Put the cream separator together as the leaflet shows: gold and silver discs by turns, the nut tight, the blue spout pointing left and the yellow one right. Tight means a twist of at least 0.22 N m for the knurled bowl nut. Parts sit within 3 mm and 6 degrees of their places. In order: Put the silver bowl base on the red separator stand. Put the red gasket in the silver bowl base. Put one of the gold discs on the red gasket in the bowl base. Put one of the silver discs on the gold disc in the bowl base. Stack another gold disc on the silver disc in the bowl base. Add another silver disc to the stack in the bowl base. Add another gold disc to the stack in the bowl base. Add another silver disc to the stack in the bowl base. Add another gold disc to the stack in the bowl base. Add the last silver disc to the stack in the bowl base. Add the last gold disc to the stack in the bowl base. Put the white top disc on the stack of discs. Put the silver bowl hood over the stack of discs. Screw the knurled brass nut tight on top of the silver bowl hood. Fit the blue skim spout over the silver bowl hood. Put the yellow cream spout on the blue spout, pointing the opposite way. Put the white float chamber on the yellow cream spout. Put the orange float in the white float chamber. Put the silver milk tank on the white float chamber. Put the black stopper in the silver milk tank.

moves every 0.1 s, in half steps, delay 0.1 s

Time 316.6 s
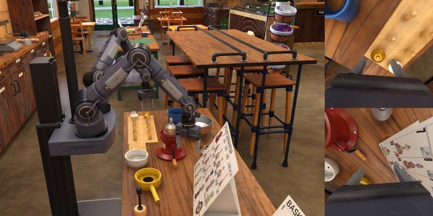C521 R528678571500600500586500449089e475562566 L470691741500600500420500439072e432564732

L500514500
hold
hold
hold
L497498499
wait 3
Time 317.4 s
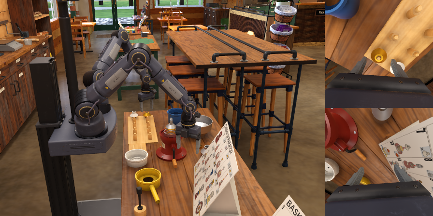C521 R528678571500600500586500449089e475562566 L470694742500600500420500439072e433567733

hold
L498498496
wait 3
L499508498
L499520498
L499536498
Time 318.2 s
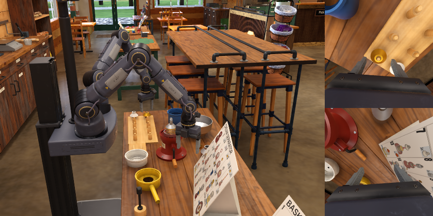C521 R528678571500600500586500449089e475562566 L470695742500600500420500439072e433567733

L499544498
L499538498
L499526498500500500480
L499512498
hold
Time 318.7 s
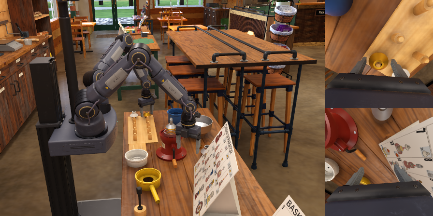C521 R529678571500600500586500449089e475562566 L470704742500600500421500439072e438574735

hold
hold
hold
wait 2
L497496499500500500493
L497486499500500500504
